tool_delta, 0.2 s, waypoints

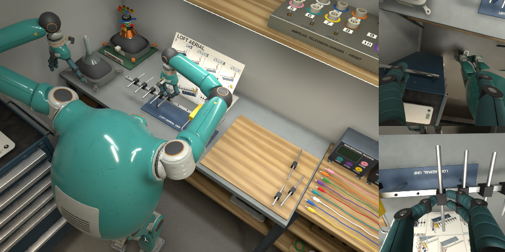R -37 1030 1004, -1 100 2, -82 -2 57, 15, tips 0 -17 145, 12 15 146, -12 15 146. L -458 852 930, 0 100 0, 89 0 -46, 126, tips 0 75 145, 12 -74 147, -12 -74 147. Base. Camera 1186, 5 78 62, 100 -6 0

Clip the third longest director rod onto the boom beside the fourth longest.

R502496513500501498486t500513495i500491497m500491497 L500500501 B500500500
